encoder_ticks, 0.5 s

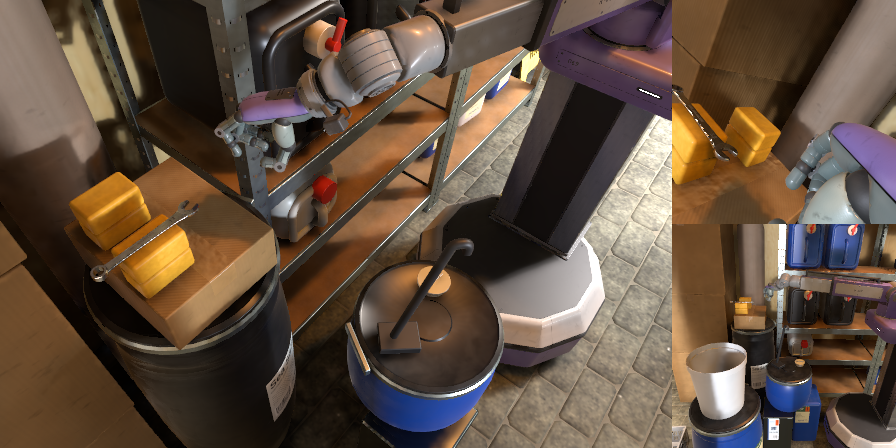R joints 15 92 160 -37 -50 63, 795 -281 1059, 32 -13 -94, 45 -85 27, 12, tips 17 26 105, 17 69 106, 7 36 87, -9 31 78, -18 32 70. Torso joints 690. Camera 1140 161 1594, -49 -39 -78, -64 77 2
2221,3097,160,1628,1481,2766,12,17,26,105,17,69,106,7,36,87,-9,31,78,-18,32,70,690

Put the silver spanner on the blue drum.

2238,3146,283,1760,1408,2890,12,17,26,104,17,69,106,6,37,86,-9,31,77,-18,32,70,690
